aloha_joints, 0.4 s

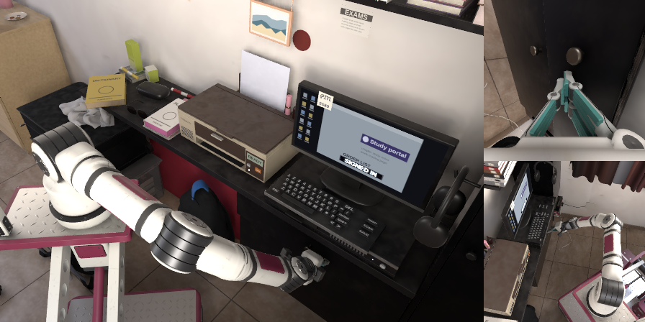R joints 137 89 42 76 27 18 -26, 201 -666 664, 54 -54 -64, 45 -46 76, 0. Torso joints 387. Camera -439 -360 1675, 74 -7 -67, -9 -100 1
[2.396, 1.547, 0.729, 1.326, 0.469, 0.320, -0.458, 0.00, 0.387]

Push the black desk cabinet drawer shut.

[2.376, 1.553, 0.730, 1.306, 0.473, 0.319, -0.451, 0.00, 0.387]
